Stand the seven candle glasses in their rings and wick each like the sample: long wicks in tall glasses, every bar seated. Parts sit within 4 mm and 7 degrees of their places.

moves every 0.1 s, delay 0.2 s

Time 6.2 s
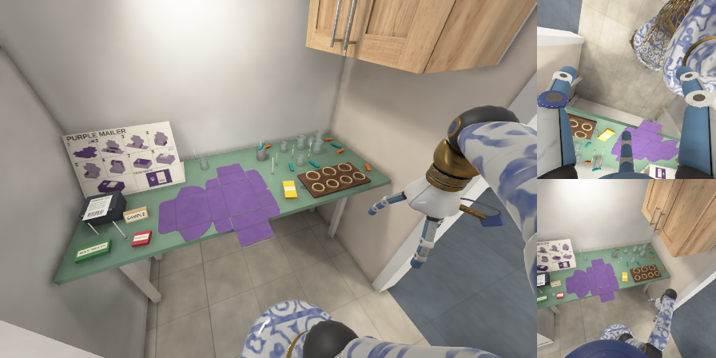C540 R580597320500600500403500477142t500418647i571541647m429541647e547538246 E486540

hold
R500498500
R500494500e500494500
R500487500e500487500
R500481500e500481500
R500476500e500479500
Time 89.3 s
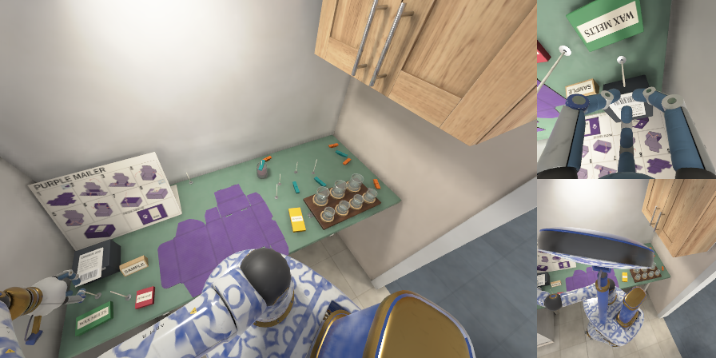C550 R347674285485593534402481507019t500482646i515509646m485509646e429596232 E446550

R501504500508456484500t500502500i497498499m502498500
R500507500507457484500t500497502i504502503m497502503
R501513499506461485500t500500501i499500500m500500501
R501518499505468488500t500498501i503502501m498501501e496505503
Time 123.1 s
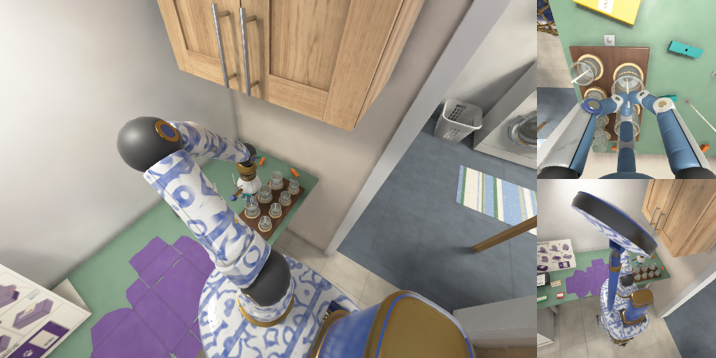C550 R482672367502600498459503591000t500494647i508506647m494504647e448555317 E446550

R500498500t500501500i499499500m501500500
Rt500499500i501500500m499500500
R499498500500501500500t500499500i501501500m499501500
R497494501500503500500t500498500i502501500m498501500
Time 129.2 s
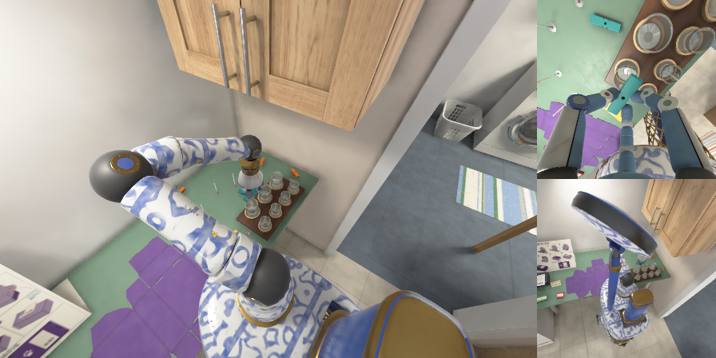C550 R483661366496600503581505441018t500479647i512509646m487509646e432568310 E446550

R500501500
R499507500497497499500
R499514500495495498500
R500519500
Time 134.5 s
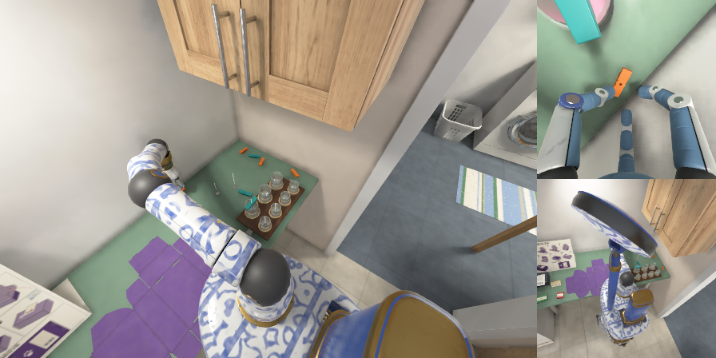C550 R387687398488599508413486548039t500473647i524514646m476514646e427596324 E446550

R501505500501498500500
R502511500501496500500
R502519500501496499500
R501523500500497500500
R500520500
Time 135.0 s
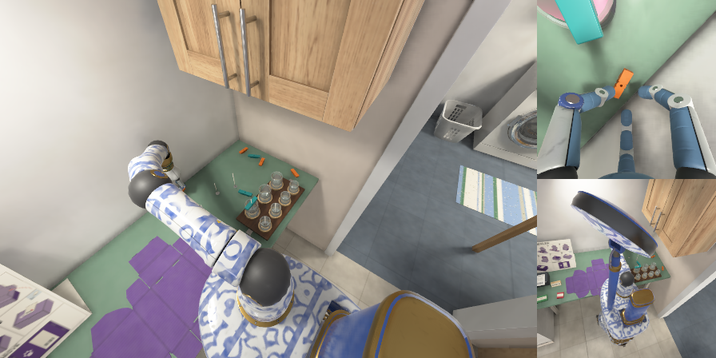C550 R388691399489599509411486544039t500473647i524514646m476514646e427598325 E446550

R500513500
R500507499
R500503500
hold
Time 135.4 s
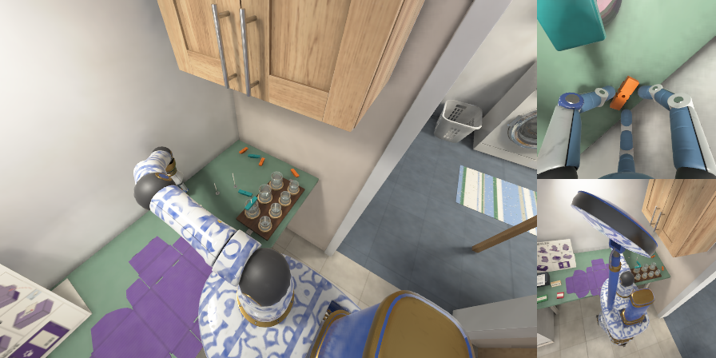C550 R388697398488599508411486543039t500473647i524514646m476514646e427602326 E446550

hold
Rt500503500i498499500m502499500
Rt500505500i496497500m504498500
Rt500505500
Rt500505500i496497500m504498500
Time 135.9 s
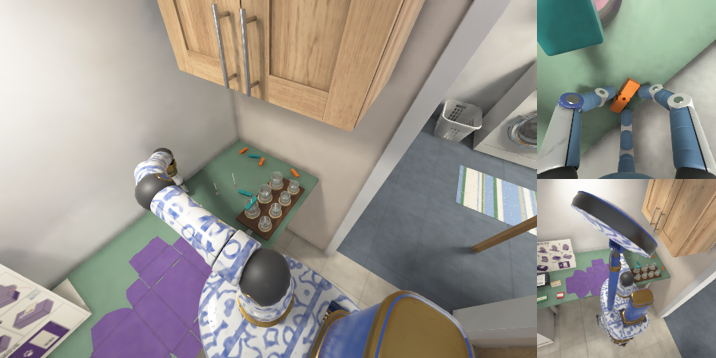C550 R388697398488599508411486543036t500475647i523514646m477513646e427602326 E446550

Rt500505500i496498500m504498500
Rt500503500i496498500m504497500
Rt500499500i501500500m504497500
Ri501500500m505497500
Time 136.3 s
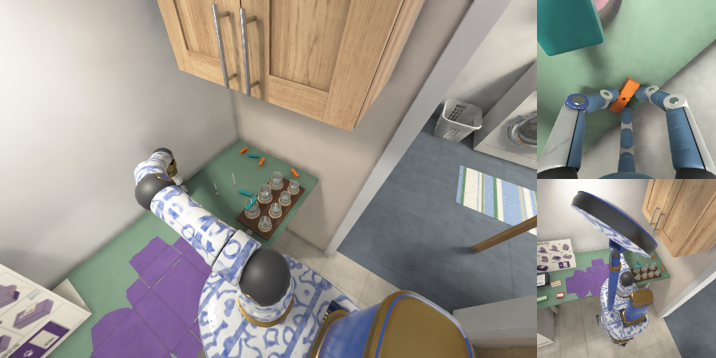C550 R388697398488599508411486543027t500480647i519511647m481511647e427602326 E446550

Rm505496499
Rt500504499i497498499m502498499
Rt500508497i493496497m504497497
hold
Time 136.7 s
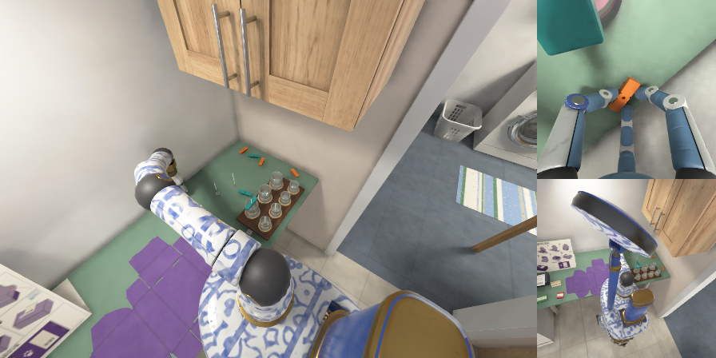C550 R388697398488599508411486543024t500478647i519511647m486509647e427602326 E446550

Ri496496498
R501497500t500505498i499496499m502496498
R501493499
R503485499e498491494
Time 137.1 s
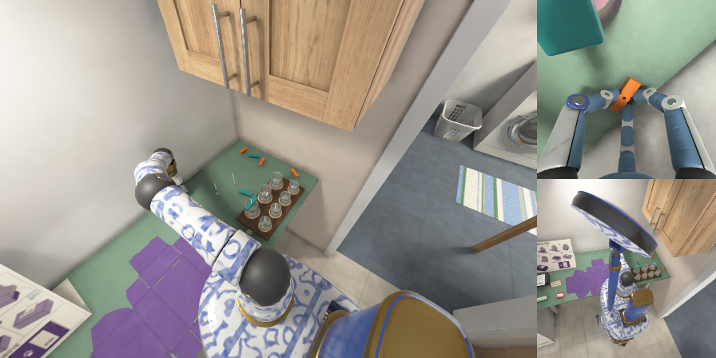C550 R388697398488599508411486543020t500480647i515510645m487510646e427602326 E446550

R508477498
R521468495500501499500m501495499
R535463491500502499500
R548464487500502499500
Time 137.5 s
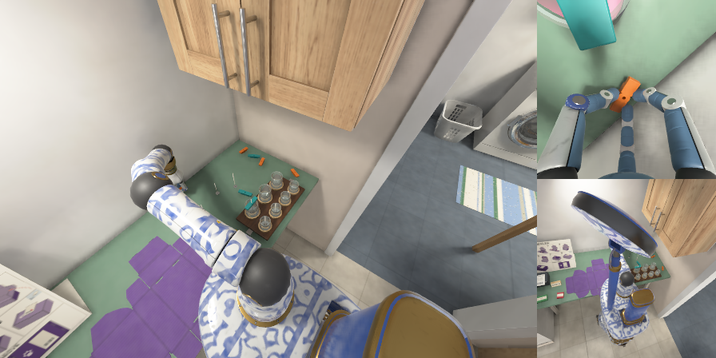C550 R392688397488599509411486543021t500480647i516510646m487509645e427593323 E446550

R558470485499502499500e513453483
R563476484499503498500
R564481484499503498500
R565485483499503498500
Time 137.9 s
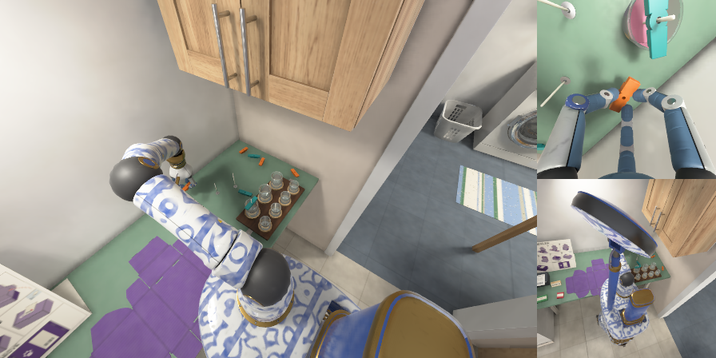C550 R411676392489599509412486546021t500479647i515510645m486509646e432573316 E446550

R567487483499503498500t500506498i500496500m501495499e522469495
R567488483499503498500e522473497
R566489483499503498500e524475499
R567490483499503498500e526477501
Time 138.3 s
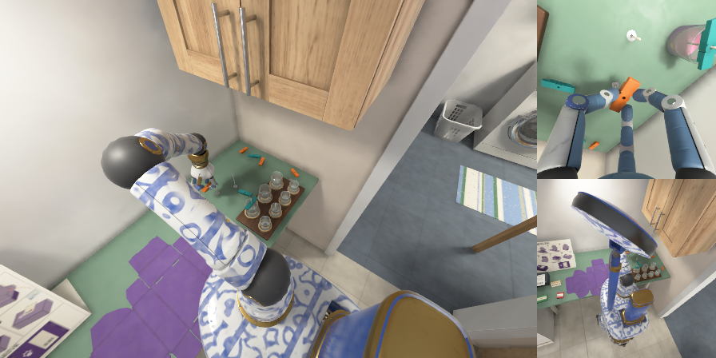C550 R438670385490599509414487549021t500479647i516510646m486509646e442559313 E446550

R567490483499503499500e528479502
R567489483499503499500e529481502
R567489484499503498500
R567490484499503498500
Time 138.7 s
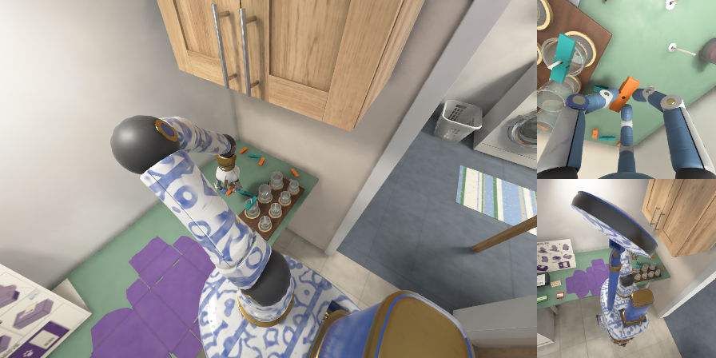C550 R469665377491599509416488553021t500479647i516509646m486508646e454549313 E446550

R566492484499503498500
R561497484499503498500e524493509
R554503486499503498500e519499513
R538510491e513504517
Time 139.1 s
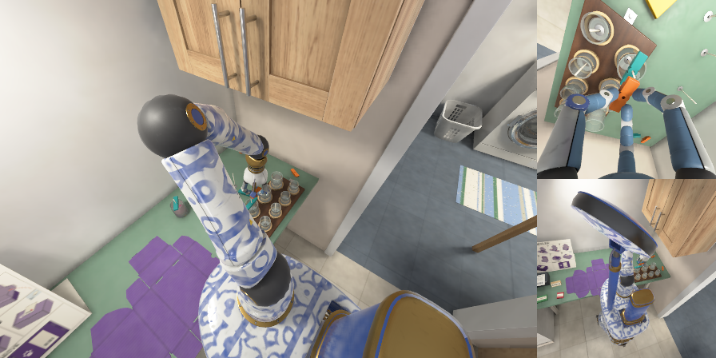C550 R495662370493599508418490557021t500479647i516509646m486508646e466544316 E446550

R522515495
R509511498
R503505499
hold
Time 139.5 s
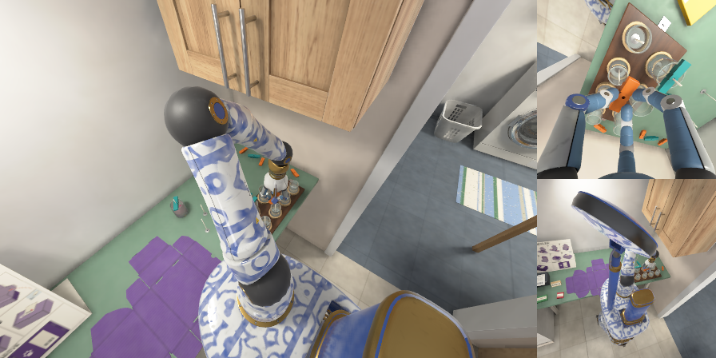C550 R506667367494600508419491558021t500479647i516509646m486508646e471545321 E446550

hold
R500507502497499496500
R500514504494498493500
R499519504495498495500
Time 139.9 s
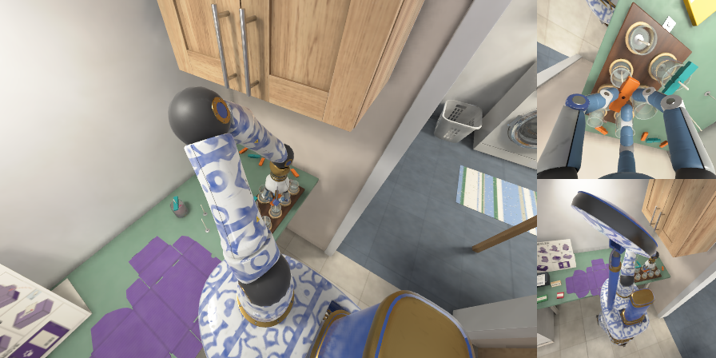C550 R506668367496600506419493558021t500479647i516509646m486508646e469547323 E446550

R500520501498499498500
R501520499
R501520500
R500516500
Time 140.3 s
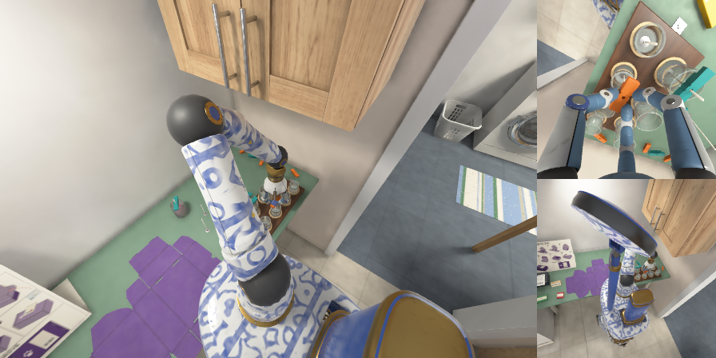C550 R506677368501600502418500557021t500479647i516509646m486508646e466553330 E446550

R500512500e498509508
R500506500500500500500e497506504
Re499502502
hold
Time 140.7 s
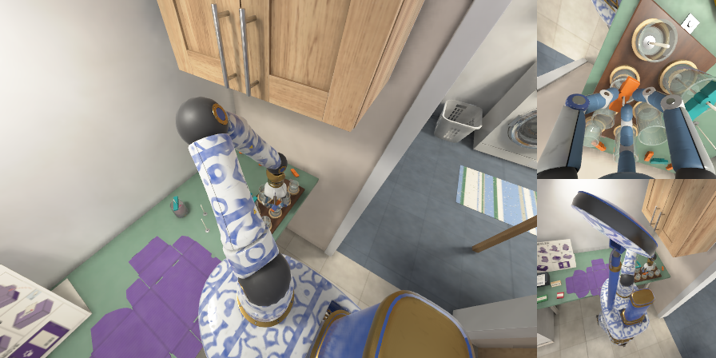C550 R506682368501600501418500557021t500479647i516509646m486508646e466556333 E446550

hold
Rt500505498i500497499m501497499
Rt500502500i500499500m500499500
R500499500t500499500i501500500m499500500
Rt500499500i501501500m498501500
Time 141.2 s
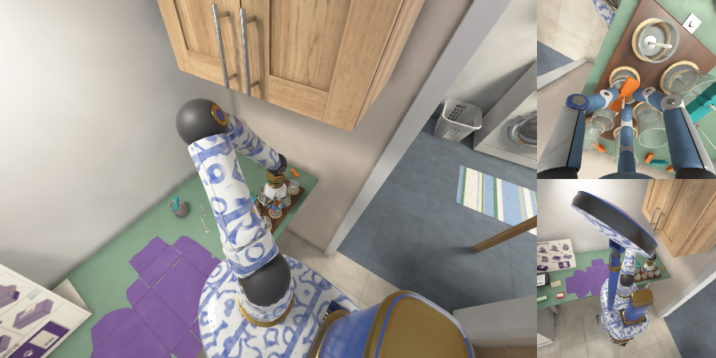C550 R506682368501600501418500557021t500479647i516509646m486509646e466556333 E446550

Rt500498499i502501500m498501500
Rt500498499i503501500m497501500
Rt500495499i506503500m493503500
Rt500496500i506503500m492504500
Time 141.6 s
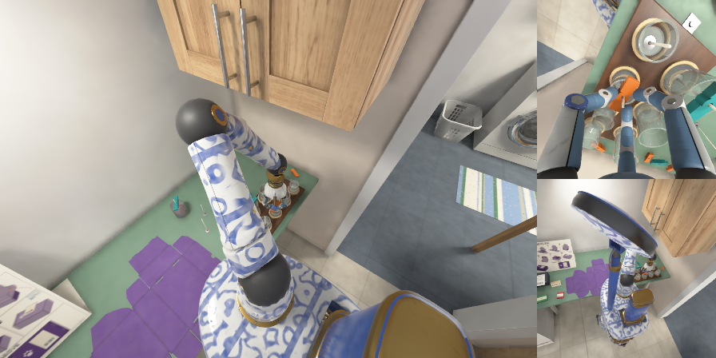C550 R506682368501600501418500557025t500477647i517510646m485510646e466556333 E446550

hold
hold
hold
hold
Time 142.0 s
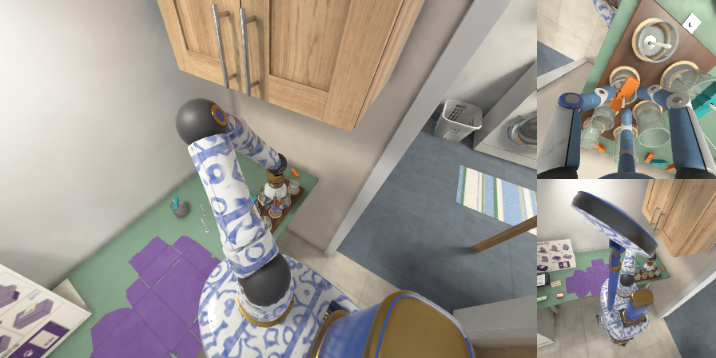C550 R506682368501600501418500557038t500472647i523513646m477514646e466556333 E446550

R500498500
R498491499
R495481498
R484471495
R471467492
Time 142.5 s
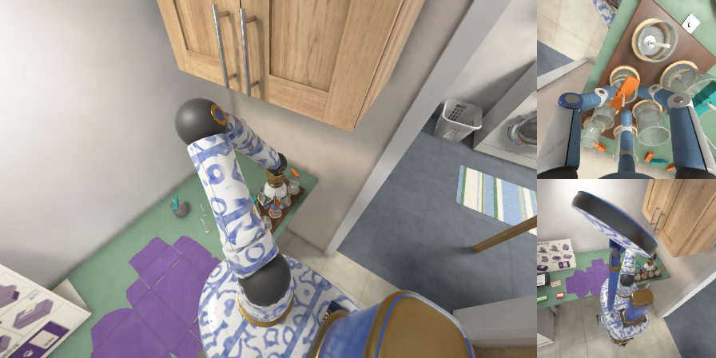C550 R506679368501600501418500557039t500472647i523513646m476514646e466554330 E446550

R456470488e478484456
R446477485499501500500
R439486483
R437492483
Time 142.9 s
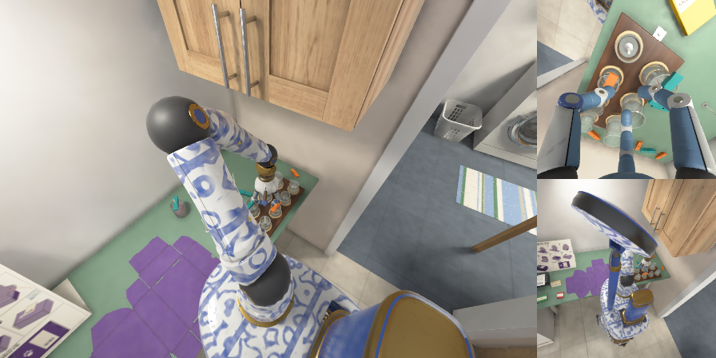C550 R492667364501600502418500557039t500472647i523513646m476514646e458546312 E446550

R436496482e479501464
R436499482499500501500e478505466
R436500482e479507469
R437500483e482508472
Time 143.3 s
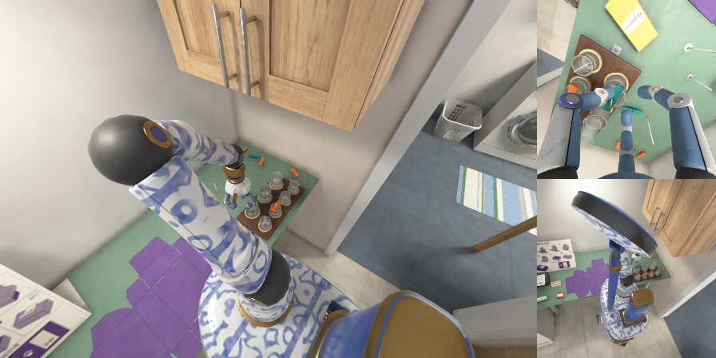C550 R466664357501600501418500557039t500472647i523513646m476514646e449546296 E446550

R441502484500501501500e483510476
R447505485e484512481
R463509490e486511490
R477512494
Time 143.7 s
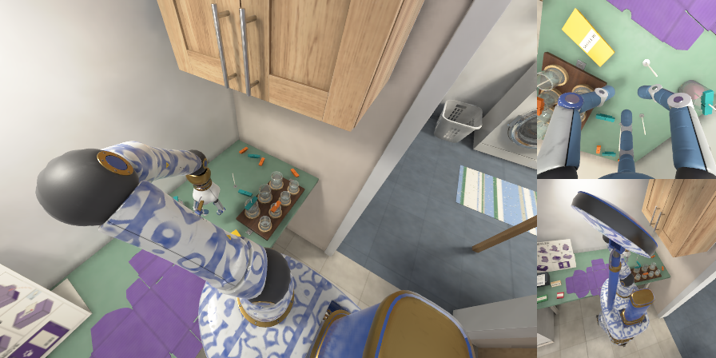C550 R441664350501600501419500558039t500472647i523513646m476514646e441551286 E446550

R490509498
hold
hold
hold
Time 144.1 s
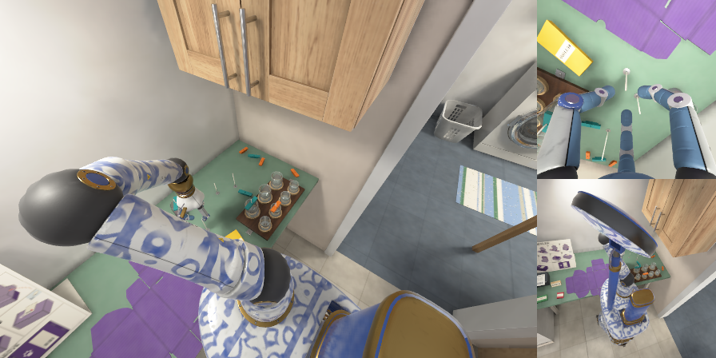C550 R432668348501600501419500558039t500472647i523513646m476514646e438553285 E446550

R501511500t500503500i498499501m501499501
R502522499t500505500i494497501m506496501
R502526499t500505500i496498500m505497500
R501521500t500505500i495497500m505497500
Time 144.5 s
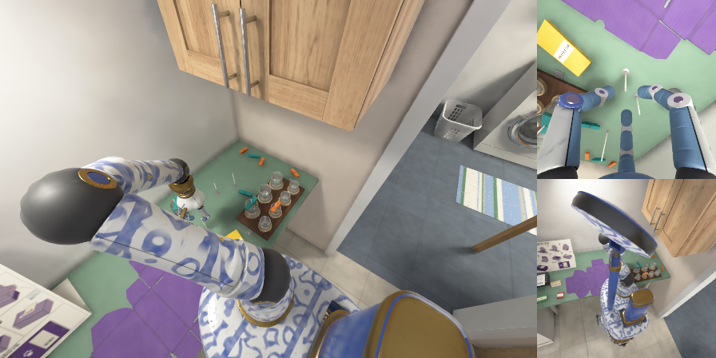C550 R432671348500600501419500558037t500474647i523513647m477513647e436555287 E446550

R501512500t500505500i496498500m504498500
R500504500t500503499i495497498m505497498
Rt500502500i498499500m502499500
R500500500t500503499i497498498m503498498
